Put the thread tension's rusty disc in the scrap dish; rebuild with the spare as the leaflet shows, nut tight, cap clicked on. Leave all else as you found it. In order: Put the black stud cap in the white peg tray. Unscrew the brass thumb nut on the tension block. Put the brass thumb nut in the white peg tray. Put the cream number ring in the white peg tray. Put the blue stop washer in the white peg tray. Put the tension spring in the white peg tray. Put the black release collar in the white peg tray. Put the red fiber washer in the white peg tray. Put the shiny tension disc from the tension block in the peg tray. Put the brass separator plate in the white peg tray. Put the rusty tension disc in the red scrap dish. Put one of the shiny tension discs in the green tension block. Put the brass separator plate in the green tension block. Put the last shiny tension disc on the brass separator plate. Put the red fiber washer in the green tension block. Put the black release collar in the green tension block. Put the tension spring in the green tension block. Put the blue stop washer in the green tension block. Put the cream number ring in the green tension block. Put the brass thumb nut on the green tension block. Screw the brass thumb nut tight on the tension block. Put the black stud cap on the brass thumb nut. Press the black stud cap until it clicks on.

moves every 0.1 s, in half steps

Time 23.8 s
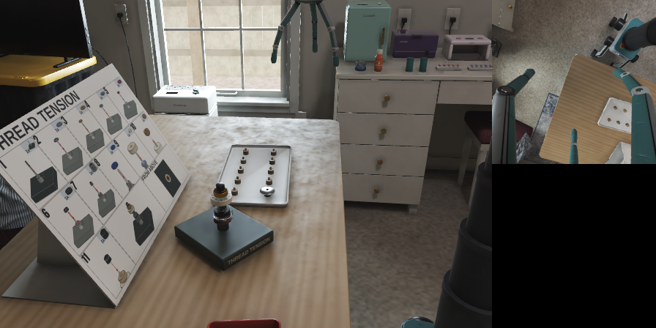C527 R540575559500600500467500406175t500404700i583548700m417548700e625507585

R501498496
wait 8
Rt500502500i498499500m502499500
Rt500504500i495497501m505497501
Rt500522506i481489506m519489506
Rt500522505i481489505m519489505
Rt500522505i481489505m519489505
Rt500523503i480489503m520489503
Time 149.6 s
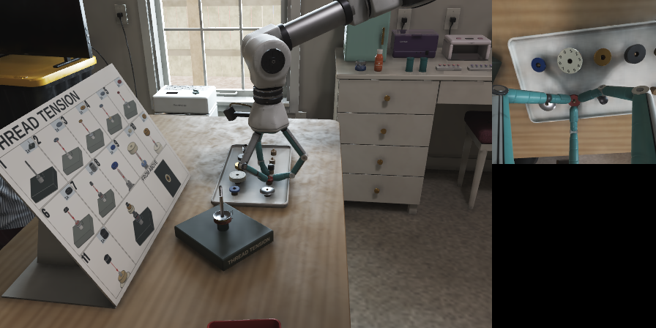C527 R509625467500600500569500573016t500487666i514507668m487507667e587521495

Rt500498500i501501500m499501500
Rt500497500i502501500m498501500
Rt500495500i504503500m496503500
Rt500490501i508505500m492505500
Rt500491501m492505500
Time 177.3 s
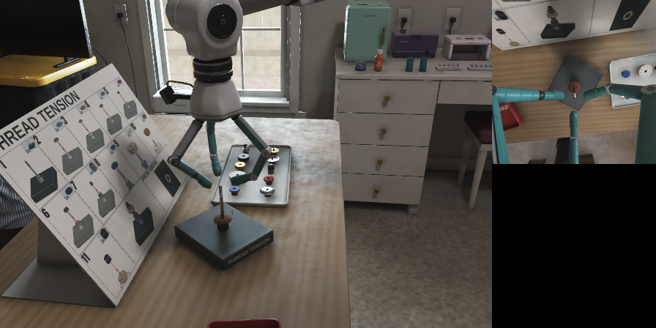C527 R486599418500600500574500568038t500474668i522513668m478512668e555514472

R501508496
R501522496
R501544498
R501562498
R502572499
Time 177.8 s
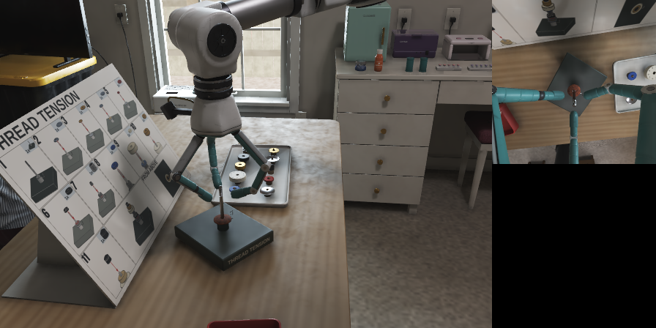C527 R486607418500600500574500568038t500474668i522513668m478512668e555517471

R503570497
R502560499
R501546498
R501530498
R501516496
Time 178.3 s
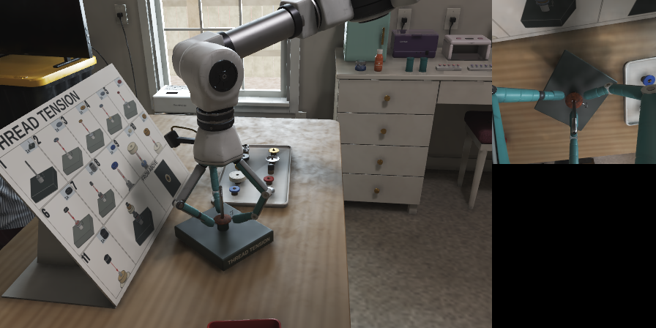C527 R486618418500600500574500568038t500474668i522513668m478512668e556524469

hold
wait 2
Rt500503500i497499500m503499500
Rt500505500i496498500m505498500
Rt500505500i496498500
Rt500505500i496497500m504497500
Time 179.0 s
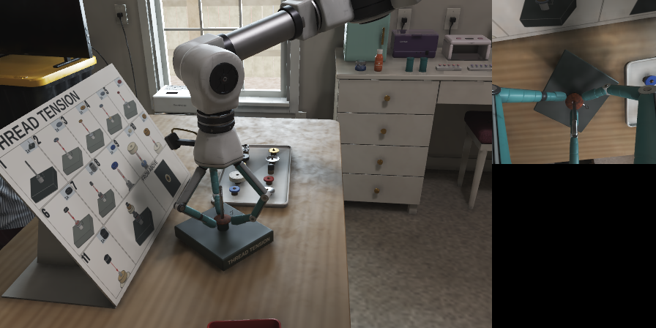C527 R486619418500600500574500568030t500479668i519511668m482511668e556524468

Rt500505500i499500500m500499500
Rt500503498i496498498m504498498
R502500499t500506496i492495495m509495495
Rt500507495i489493494m512494494
Rt500502499i494497498m507497497
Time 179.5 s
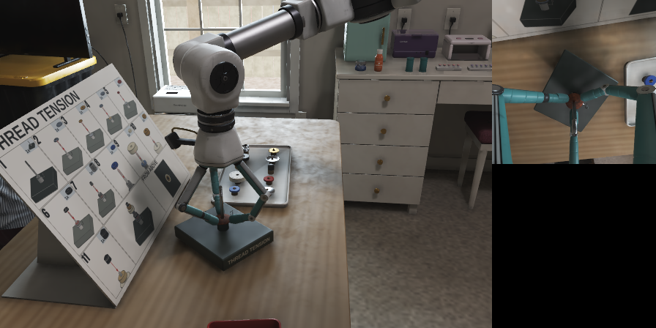C527 R486618418500600500574500568024t500483665i517509666m484509666e556524469

Rt500499501i496499499m503499499
hold
Rm504499499
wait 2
R501488498
R501474498
R501446496i495500498
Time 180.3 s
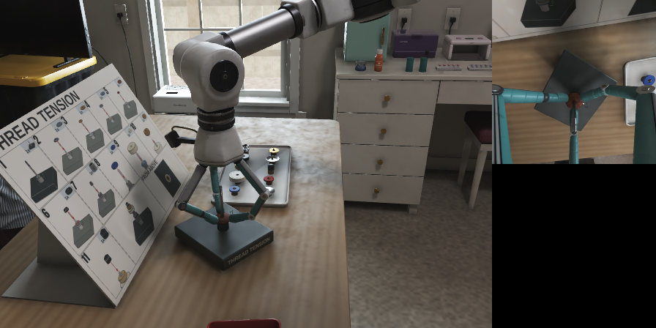C527 R486618418500600500574500568024t500482666i517509667m484509667e556523469

R503424497
R503402497m505499498
R502394492t500501499i497498498m503498498
R504410470500496500500
R507438440501492498500e478466482
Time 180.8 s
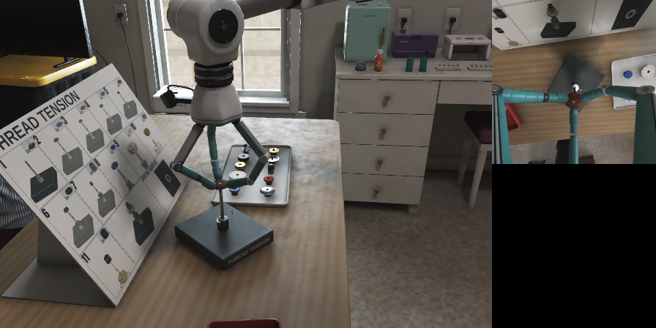C527 R486598417499600500573500568024t500482666i517510666m484508667e555514472

R509476409501488498500e467488460
R512502390501488498500i497498499m503499499
R513518379500488500500
R513524377500486500500
R513526377500486500500
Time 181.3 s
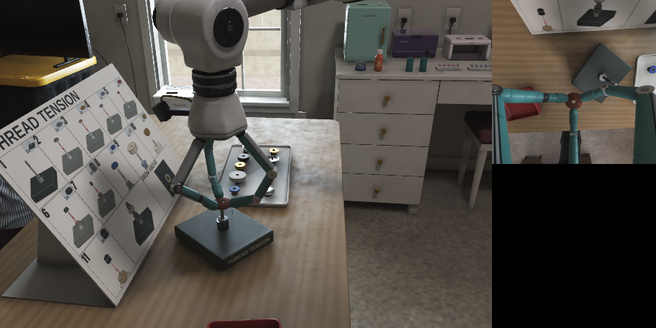C527 R488597397500600500568500574024t500482666i517509667m484508667e547514460

R513528377500486500500
R513526377499486502500
R513526377499486502500
R515526378498486501500
R515530380500488500500t500501500
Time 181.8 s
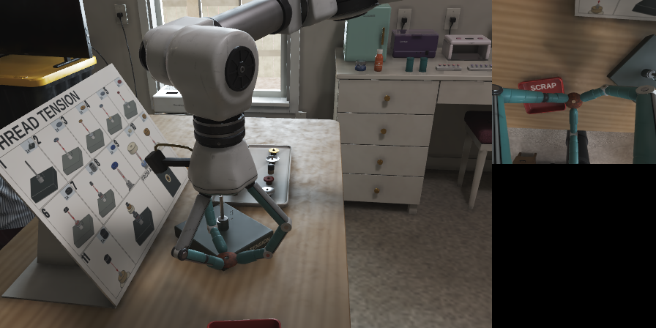C527 R491604368500600500559500581024t500482666i517509667m484508667e539519442

R513536388500488500500i497498498
R511546402499488502500
R508554430499488502500
R507556458499488502500
R503544480
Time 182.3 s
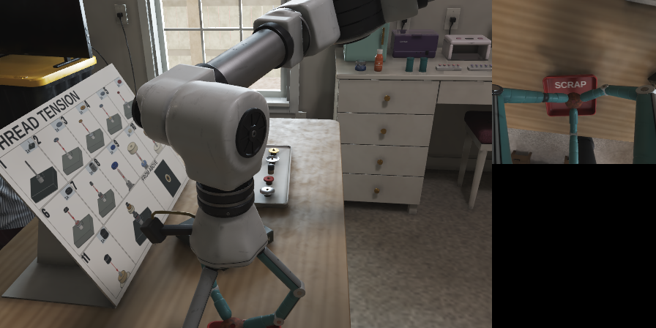C527 R492614350500600500551500586024t500482666i517509667m484508667e537525425

R502532492498494499500
hold
hold
R502500499499498502500m503500498
hold
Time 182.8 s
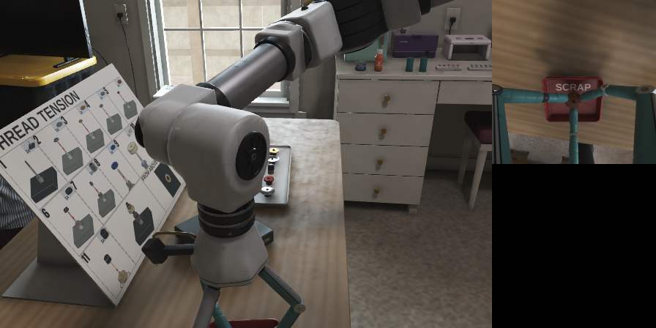C527 R492619349500600500549500587024t500482666i517509667m484508667e538527424

hold
R501498498502500501500
hold
hold
hold
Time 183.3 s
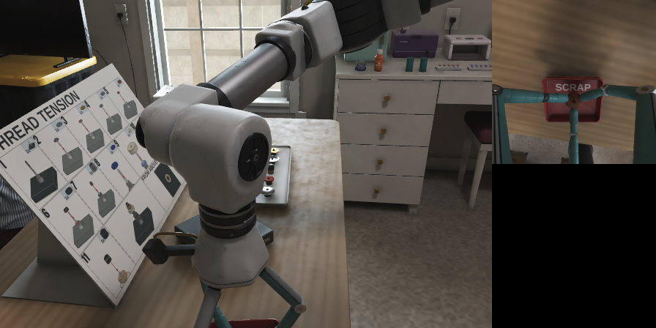C527 R492619349500600500548500588024t500482666i517509667m484509667e537527424

R502498499
hold
R503502497m503499499
R502510494
R502518492
R502524494
R501522496
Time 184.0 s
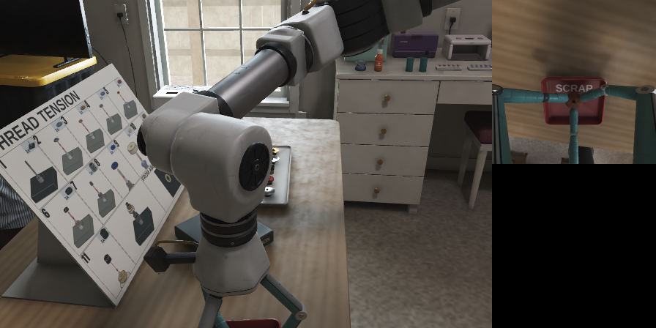C527 R493621348500600500548500588024t500482666i517509667m484509667e538528422

R501516498
R501508498
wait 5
R502500499
hold
hold
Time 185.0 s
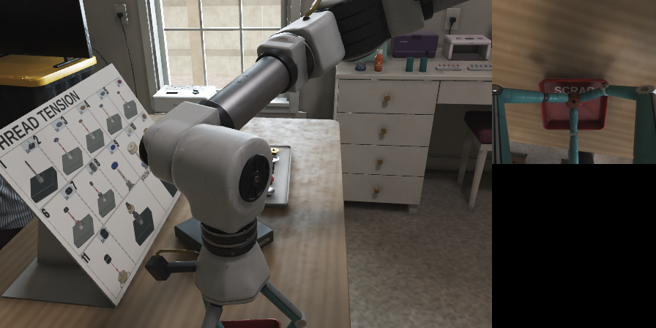C527 R493624348500600500548500588024t500482666i517509667m484509667e538529422

R501500498i498499499m502500499
Rt500499500i499500500m501500500
Ri501500500m499500500
Rt500498500i502501500m498501500
Rt500497500i503501500m497502500
Rt500495500i504503500m495503500
Rt500495501m495503500
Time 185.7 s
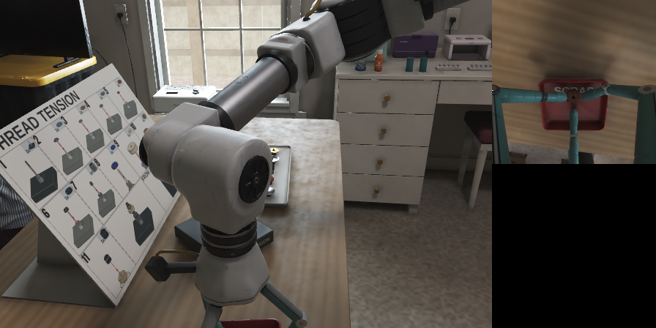C527 R492624348500600500548500588029t500479666i519510667m482510667e538530422

Rt500496501
Rt500498501
Rt500499501i501501501
R502492499
R502482499
R502462499
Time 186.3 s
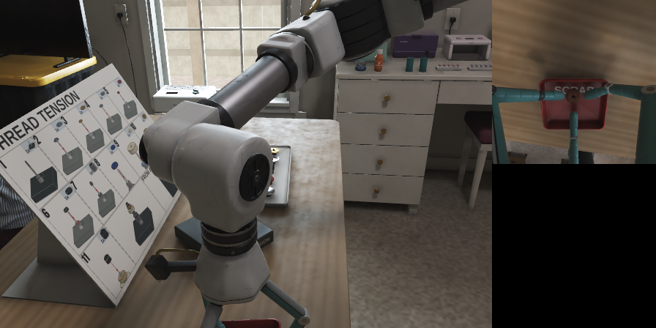C527 R493623348500600500548500588039t500474667i522513668m477512667e538529422

R502442501500502500500
R502418507
R503396519501504498500
R507394543501504498500
R512410573
